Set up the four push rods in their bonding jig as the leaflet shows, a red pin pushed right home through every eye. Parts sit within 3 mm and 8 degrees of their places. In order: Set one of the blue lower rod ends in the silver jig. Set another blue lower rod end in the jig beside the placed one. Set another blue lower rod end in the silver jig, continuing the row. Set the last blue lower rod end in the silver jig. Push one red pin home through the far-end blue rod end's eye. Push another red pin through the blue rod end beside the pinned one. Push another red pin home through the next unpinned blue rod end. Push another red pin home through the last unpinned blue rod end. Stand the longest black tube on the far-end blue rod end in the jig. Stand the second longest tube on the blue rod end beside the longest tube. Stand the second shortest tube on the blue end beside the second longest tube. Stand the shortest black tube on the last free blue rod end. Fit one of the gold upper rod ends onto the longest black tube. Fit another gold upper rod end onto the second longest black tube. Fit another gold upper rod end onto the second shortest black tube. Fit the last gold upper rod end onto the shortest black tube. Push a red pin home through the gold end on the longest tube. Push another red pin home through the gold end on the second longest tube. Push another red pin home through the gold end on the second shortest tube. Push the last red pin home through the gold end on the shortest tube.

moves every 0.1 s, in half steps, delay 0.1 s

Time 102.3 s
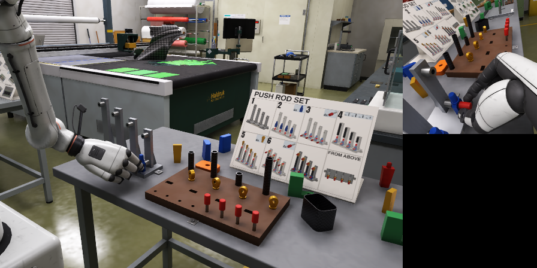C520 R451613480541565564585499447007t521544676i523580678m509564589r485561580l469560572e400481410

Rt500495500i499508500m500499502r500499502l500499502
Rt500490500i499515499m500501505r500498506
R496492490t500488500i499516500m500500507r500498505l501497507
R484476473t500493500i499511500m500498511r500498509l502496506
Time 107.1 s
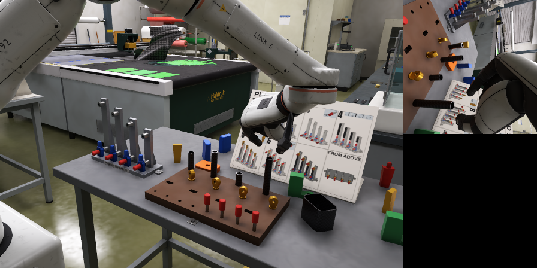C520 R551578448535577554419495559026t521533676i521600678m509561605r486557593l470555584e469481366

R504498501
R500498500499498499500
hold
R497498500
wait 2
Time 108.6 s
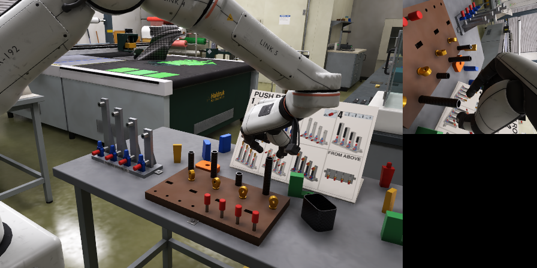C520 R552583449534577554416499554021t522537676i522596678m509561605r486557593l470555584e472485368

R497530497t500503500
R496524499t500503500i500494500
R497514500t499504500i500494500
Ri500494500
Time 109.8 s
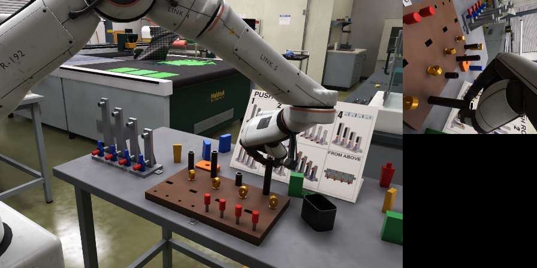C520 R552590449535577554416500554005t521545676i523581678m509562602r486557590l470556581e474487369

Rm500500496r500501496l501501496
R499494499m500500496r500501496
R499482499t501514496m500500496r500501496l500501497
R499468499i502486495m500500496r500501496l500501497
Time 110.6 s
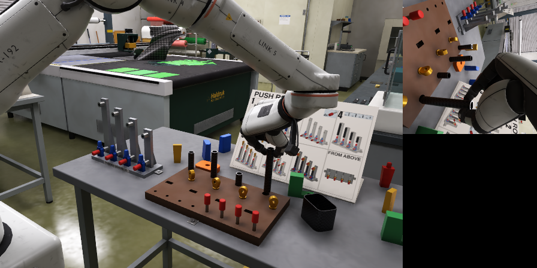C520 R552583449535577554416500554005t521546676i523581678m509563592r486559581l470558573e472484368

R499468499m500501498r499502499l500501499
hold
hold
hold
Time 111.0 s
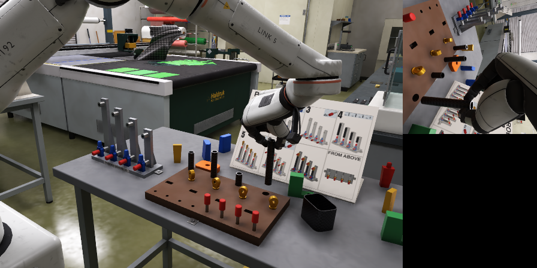C520 R552577449535577554416500554006t521546676i523581678m509564589r486561580l469559572e470482368

R480484480
R458472462
R432464459
R413468469
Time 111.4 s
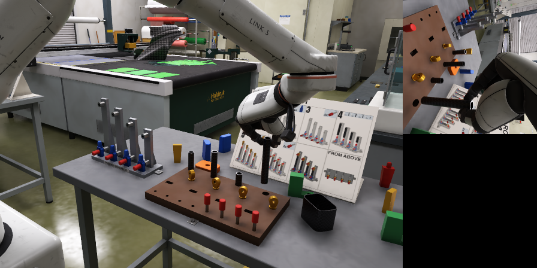C520 R546573444535576554416500554006t521546676i523581678m509564589r485561580l469559572e466478365

R401478496
R396490521
R394496537500498503500
R394496540
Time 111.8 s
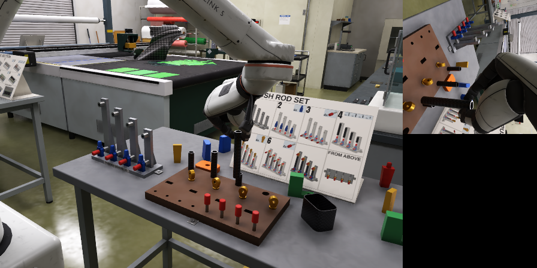C520 R525569445535576554416501554006t521546676i523581678m509564589r485561580l469559572e451466362

R394498540
R395498540
R396496538
R396496538
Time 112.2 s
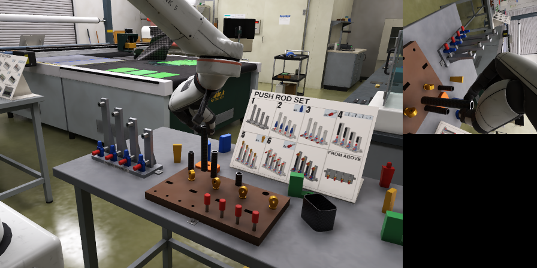C520 R502569454535577554416500554006t521546676i523581678m509564589r485561580l469559572e437459362

R396498538
R397498540
R397496540
R397496540
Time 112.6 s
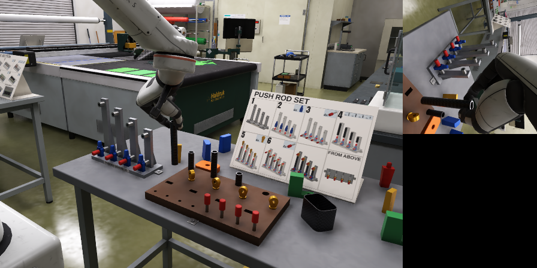C520 R480569463535577554416501554006t521546676i523581678m509564589r485561580l469559572e425456359

R397496543
R397496545503498503500
R402496550
R405496555
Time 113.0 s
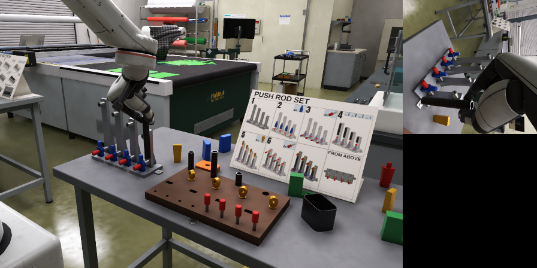C520 R458569472535577554416501554006t521546676i523581678m509564589r485561580l469559572e417454357

R406494559
R406494559
R406494559503498503500
R408494558
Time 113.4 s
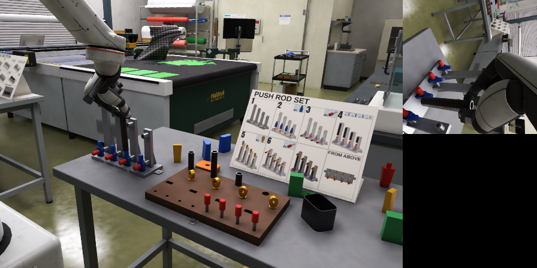C520 R438568485535577553416501554006t521546676i523581678m509564589r485561580l469559572e414454358

R406494559t503514497i502487496r500501499
R409492559
R416494561
R427496563503498503500
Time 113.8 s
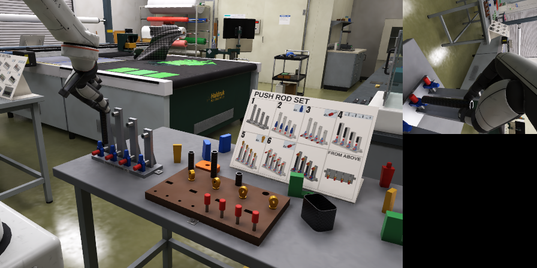C520 R418568498535577553416501554005t522546677i523581679m509564589r486561579l469559572e412455364

R453500566
R476504565
R492514545
R499518524
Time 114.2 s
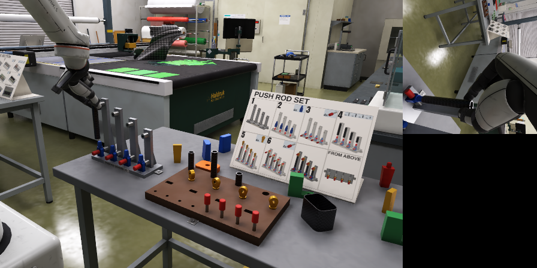C520 R408569512535577553416500554005t522546677i523581679m509564589r486561579l469559572e410458376

R502510510
hold
hold
hold
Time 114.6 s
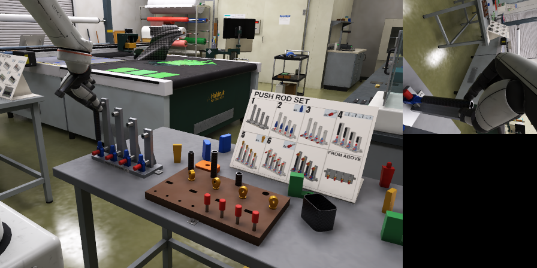C520 R408572514534577554416499554005t522546677i523581679m509564589r486561579l469559572e411460380

hold
hold
R503498497
R504498496
Rt501513496
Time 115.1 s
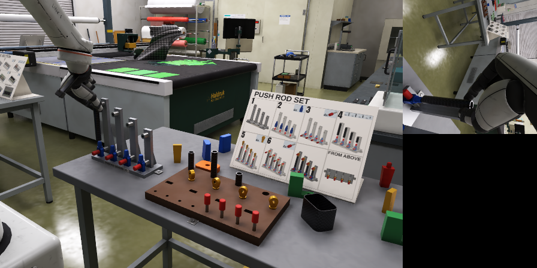C520 R408572514534577554416499554005t522546677i523581679m509564589r486561579l469559572e411460380

hold
hold
R501498499499500499500
R503500500497500497500
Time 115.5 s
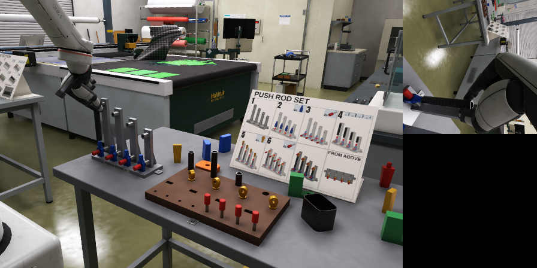C520 R409572514534577554416499554005t522546676i523581679m509564589r486561579l469559572e411460380

R501502499
R500502497
R500506497
R500510497
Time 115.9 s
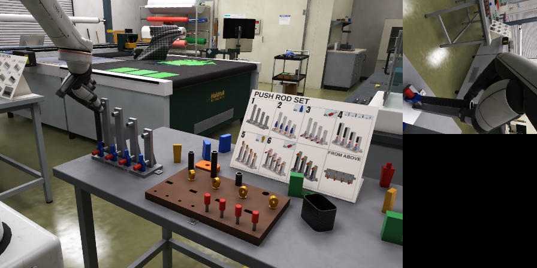C520 R409573514535577553416501553005t522546676i523581679m509564589r486561579l469559572e411460380

R500514497
R501518496
R504524496
R503524497
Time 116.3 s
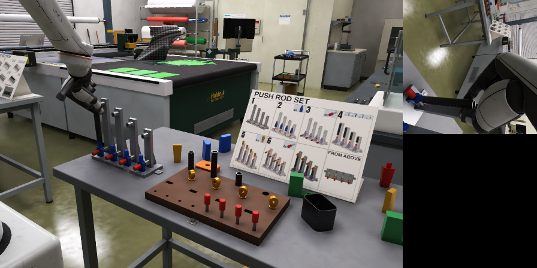C520 R409575514535577554416501554004t520547676i523580678m509564589r486561579l469559572e411461382

Rt502509498i502490497
Ri501494498
R501498496t500494502i499506502m500498517r500496514l501496513
Rt499499502i499502502
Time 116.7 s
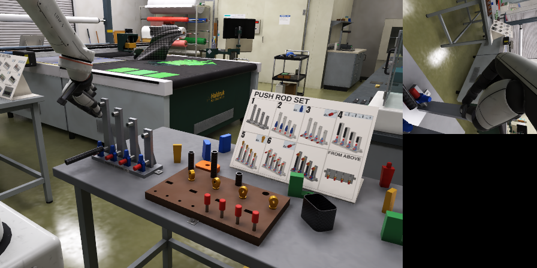C520 R409578514535577553415501553000t522554675i524571676m509564590r486561580l469559572e411461383

Ri499502502r500498511
Rt500503501i500498501
Rt500505500r500500501
Rt500505500
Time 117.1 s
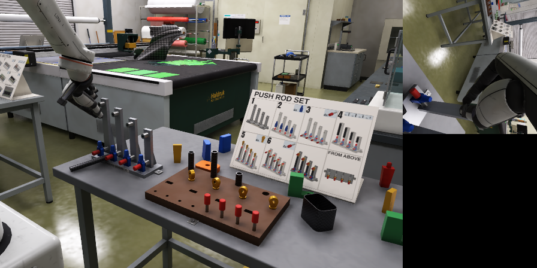C520 R409578514535577553416501553000t521554677i523575679m509562606r486557594l469555585e411462384

R496498490t500499500i499509501
R483496469t500492500i498514501
R470492451t500490500i498516501
R465490444i499505499
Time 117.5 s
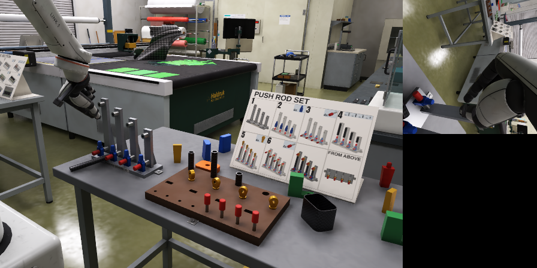C520 R406578510535577553416501554001t521551677i522585680m509562606r486557594l470555585e411461382

R472496454
R485500472
hold
hold
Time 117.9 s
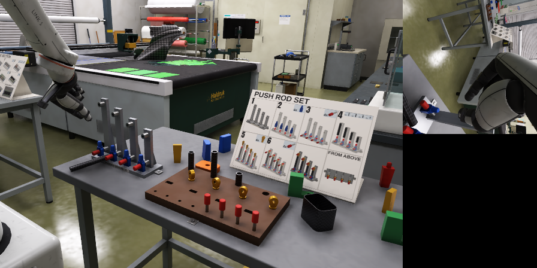C520 R402577502535577554416501553007t521546677i522586678m509562606r486557594l470555585e409458374

hold
Rt500499500i500502500
Rt500491502i499513502
Rt499471503i498534503
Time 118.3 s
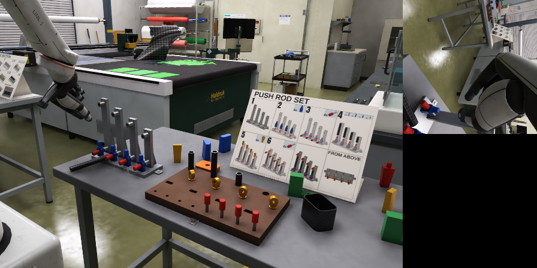C520 R402577502535577553416501553008t521545677i522588678m509562606r486557594l470555585e409458374

Rt500457502i498550500
Rt501455498i500541497
Rt501467495i502526495
hold
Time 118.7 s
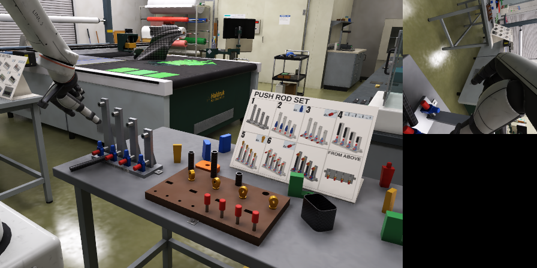C520 R402577502535577553415501553084t522496678i520641678m509562606r486557594l470555585e409458374

hold
hold
R499500496497510506500t500503501i500496501
R497504494492522511500t500509501i500490501
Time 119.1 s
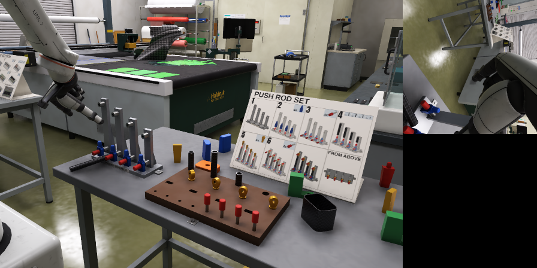C520 R402577502535577553416501554098t521485675i522646677m509562606r486557594l470555585e409458374

R494506492488532516500t500514501i500489500
R496508490488536519500t500512500i500491499
R497510489488540519500t500511500i500491500
R497510489488542519500t500512500i500488500
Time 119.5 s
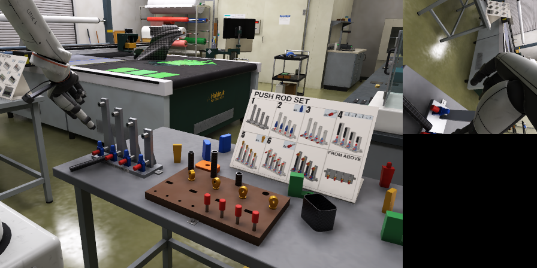C520 R401580500536586536432497573075t522500677i522631678m509562606r486557594l470555585e407458375

R496508490489542520500t500512500i500488500
R496510490490542519500t499511500i499489500
R498510490492544517500t500510500i499488493
R498510490493544516500t500509496i500488487
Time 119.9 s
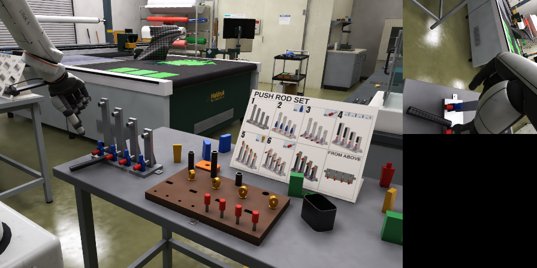C520 R399584497531593517460497592053t521515677i521616678m509562606r486557594l470555585e406458376

R498508490493544516500t500509490i502489480
R498510487493544516500t501510483i502490486
R498512487495544514500t501506488i502490493
R498514487496546513500t501504490i501497498
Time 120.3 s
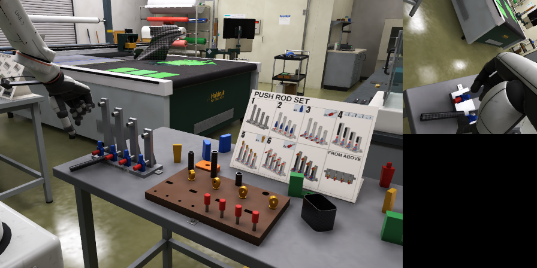C520 R398587494522597503494499600031t523528663i523599657m509562606r486557594l470555585e404459378

R497512489497546511500t501508494i500496500
R498512487497546511500t500505499i500499500
R500514489499544510500t499500503i500496499m500500498r500500499l501500499
R498516487500546508500t500498498i500498500m499500500r500499500l501500500
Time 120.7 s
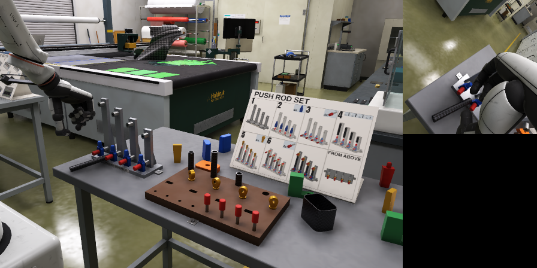C520 R397590491512599494529502596022t523535657i524595657m509562606r486557594l470555585e401461381

R500514489500546508500t501501496r500500501
R500514489502546507500m500500501r500500501
R500514489501546504500t501505499
R500516489501546504500i500498499r500500499
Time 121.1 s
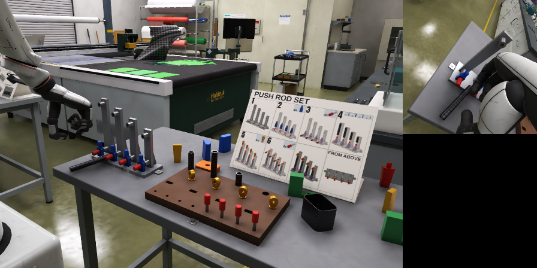C520 R397594489503600493561504579021t523535654i524593657m509562605r486557594l470555585e399463385

R500516492504548504500t501506499i501495498m500500496r500500496l500501497
R501516490506546503500t500500501i500500499m499500500r500500499l500500499
R500514492506546500500t500502499i500498499m500500499
R500516492506546500500t500500501i500502501m500500502r500500502l500499502
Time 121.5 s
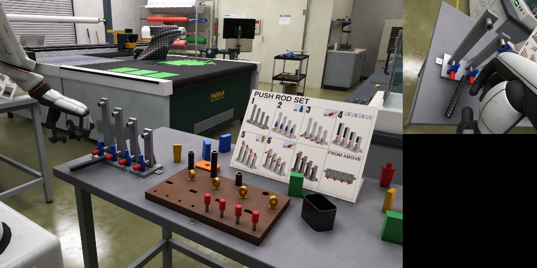C520 R397597487499600496585503553016t524539655i525591656m509561604r486557592l470556583e396466390

R500516494507546498500t500501500l500500501
R500516494508546497500
R500518494510546496500
R500518494510546496500
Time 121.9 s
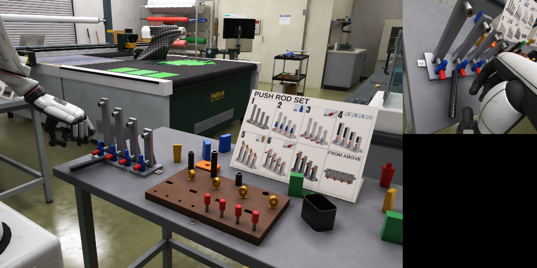C520 R396601487500600503598499520015t524540654i525592656m509561605r486557594l470555585e391471396

R500516497513546496500
R500516497514544494500
R500518497513544493500
R500518500513544493500
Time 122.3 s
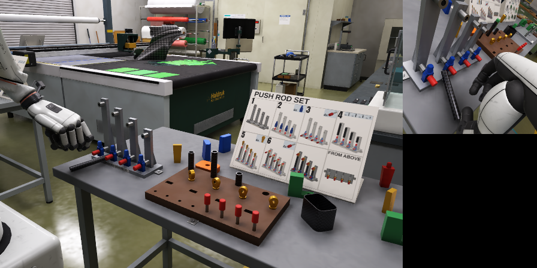C520 R397605487507599513599495484015t524540654i525592656m509561605r486557594l470555585e387477403

R501518501514544491500
R501516501515544490500
R500518500515544490500
R499518501517542491500
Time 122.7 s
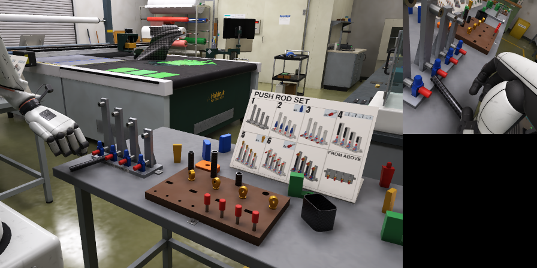C520 R397608488520596519587492451015t524540654i525592656m509561605r486557594l470555585e383486410

R500518503517542491500
R500516503515540490500
R501512501513532493500
R501508501510522496500
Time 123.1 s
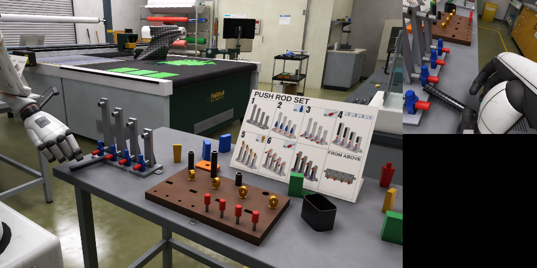C520 R398612489534591522567493426015t524540654i525592656m509561605r486557594l470555585e381496417

R503502500506510497500
hold
hold
R500512497
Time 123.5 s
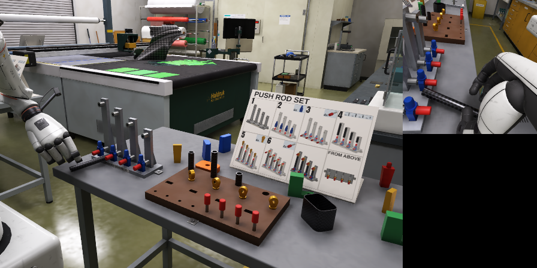C520 R398613489538590523561494421015t524540654i525592656m509561605r486557594l470555585e380499419

R499526496500502500500
R499530496
R499528499501502501500
R500530497
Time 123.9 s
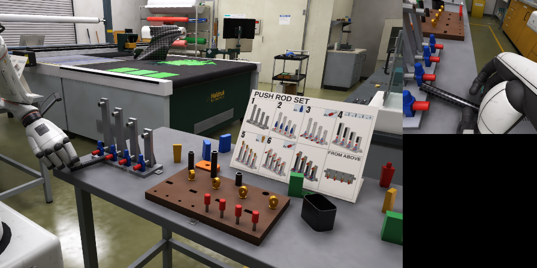C520 R398618489538590522560494420015t524540654i525592656m509561605r486557594l470555585e380503420

R500526497500502500500
R499514496
R500502497
hold
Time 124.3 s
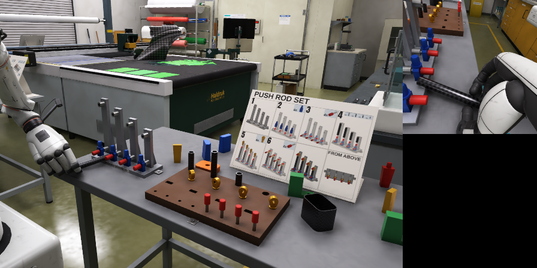C520 R397623489538590522559494420015t525541654i525592656m509561605r486557594l470555585e379506422

hold
Rt500504501i500495500
hold
Ri500495500
Rt499503500i500495500
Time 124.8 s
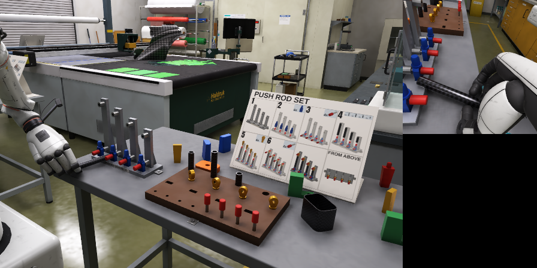C520 R397623489538590522559495420010t525544655i525589657m509561605r486557594l470555585e379506422

Ri501495500
Rt499503500i501495500
Rt499503500i500498500
Rt500500499i500498499
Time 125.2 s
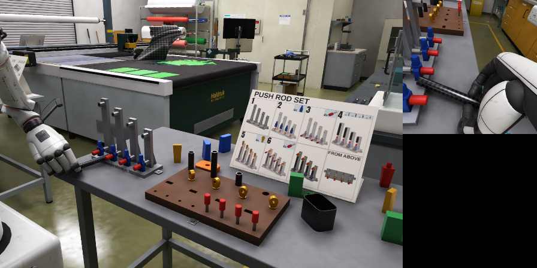C520 R397623489538590522559495420006t525546655i526584657m509561605r486557594l470555585e379506422

Rt500502498i501496497m500500497r500501497l501501497
Rt500504498i501494497m500500495r500500496l501501496
Rt500503499i500497498r500500496
Rt500502500i500498500m500500495r500500496l500501496
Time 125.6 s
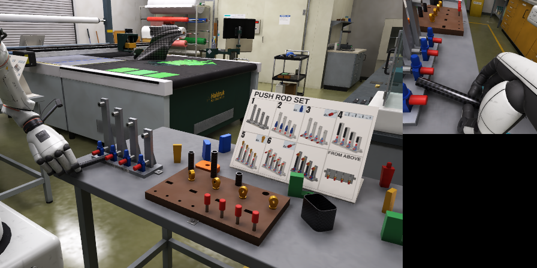C520 R398623489538590522559494420005t525546654i526583656m509562602r486558591l470556582e379506422

Rm500500496r500500496
Rm500500496r500501496l500501497
Rm500501497
hold
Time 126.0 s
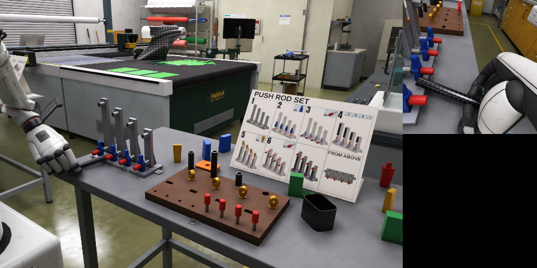C520 R398623489538590522559494420005t525546654i526583657m509562596r486558586l470557578e379506422

R499494496
R496488493
R493482493
R493480493
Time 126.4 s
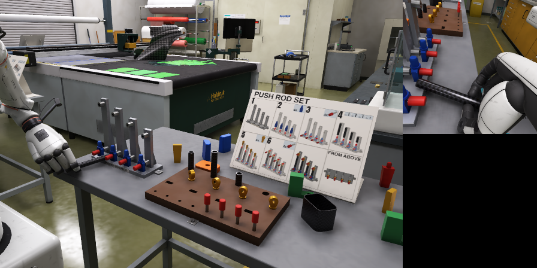C520 R397622488538590522559494420006t525546654i526583657m509563594r486558585l470558577e379505421

R496480493
R499480496
R501478499
R501476499
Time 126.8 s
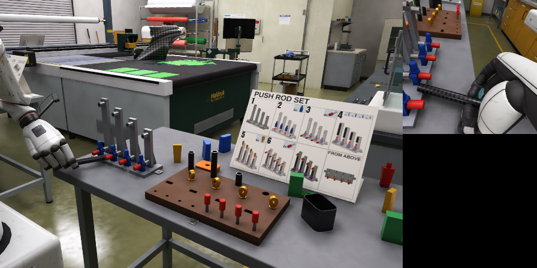C520 R396618487538590522559494420006t525546654i526583657m509563594r486558585l470558577e379502420

R500476497
R500476497
R501476499
R501478499
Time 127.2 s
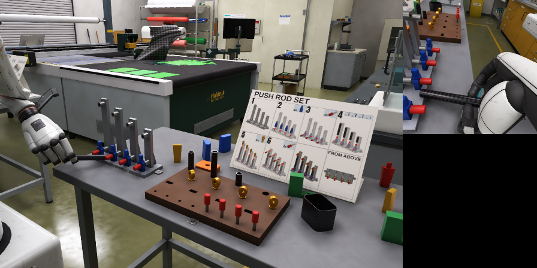C520 R396613487538590522559494420006t525546654i526583657m509563594r486558585l470558577e380500419

hold
hold
hold
hold
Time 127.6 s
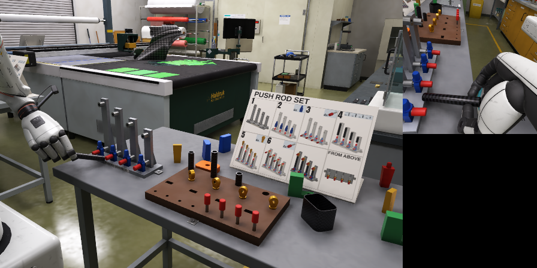C520 R396611487538590522559494420006t525546654i526583657m509563594r486558585l470558577e380498418

R504488499494498506500
R511480500487496513500
R516470501482492519500t500503499r499501499
R518468501478490523500i500497498l500500499
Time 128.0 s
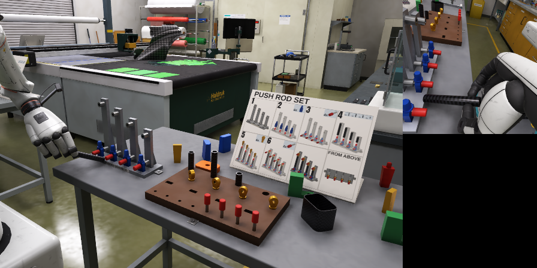C520 R397608488532593517561493421006t525546654i526583657m509563594r486558585l470558577e382497418

R521466504476490527500t501504499i501496498m500500498r500501498l500500498
R527468504476490527500m500501497r500501497l500501497
R530470504479486527500t501505498i501495498m500501497r500501497
R531474505482484527500m500501497r500501497l500501498
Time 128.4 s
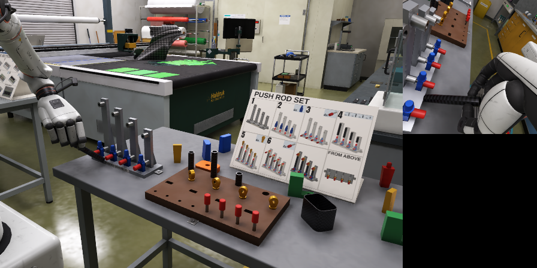C520 R401602488511599501569493428005t525547654i526583657m509563592r486559582l469559574e389494418

R533474504482482527500t500505498r500502498
R534478502483480526500t500506498i501494497
R534480500485476524500m500500499l501500499
R533482498485472524500
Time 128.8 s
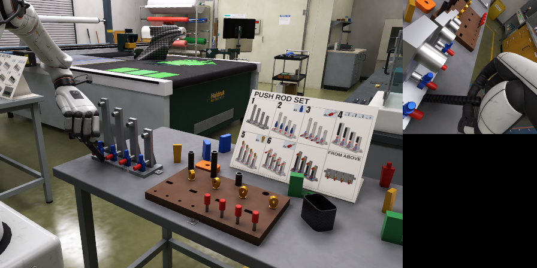C520 R407597488491599488580500440005t525547654i526583656m509564590r486561580l469559573e396492418

R527484495485468524500
R518484493488464521500
R511486489489458517500
R504488487490456513500
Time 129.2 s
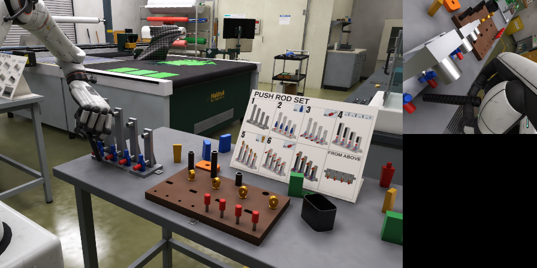C520 R411594487480595475590508458005t525547654i526583656m509564589r486561580l469559572e401490417

R498488487490458510500
R496486487492456509500
R494488489493456507500
R493488490496454507500
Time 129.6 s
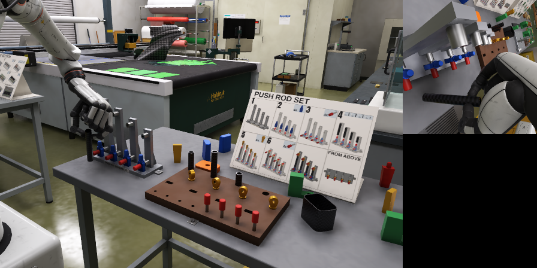C520 R411591484483590459598516493005t525547654i526583656m509564589r486561580l469559572e401485414

R493488493497454506500
R491488494499454504500
R491488497500456503500
R493488499501454504500
